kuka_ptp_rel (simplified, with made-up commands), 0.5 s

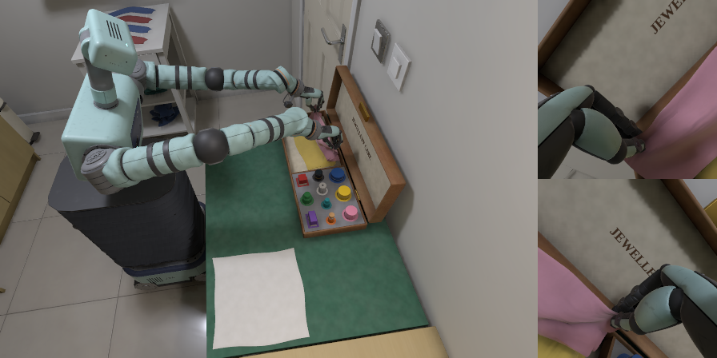R joints 119 34 -117 55 -116 40 -120, 801 -106 97, 27 0 -96, 96 0 27, 0, tips 12 31 105, 18 41 105, 4 41 106. L joints 86 25 -36 58 44 -76 62, 791 94 93, 26 0 -96, -96 1 -26, 0, tips 12 -27 104, 17 -37 104, 4 -39 105. Torso joints 125. Base. Camera 536 -803 883, 2 60 -80, 99 -13 -7

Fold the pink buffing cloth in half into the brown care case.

R: PTP_REL {A1 0.09, A2 0.68, A3 -0.72, A4 2.60, A5 -2.76, A6 -0.10, A7 3.64}
L: PTP_REL {A1 -1.33, A2 1.15, A3 -1.37, A4 2.97, A5 0.51, A6 -0.85, A7 2.10}
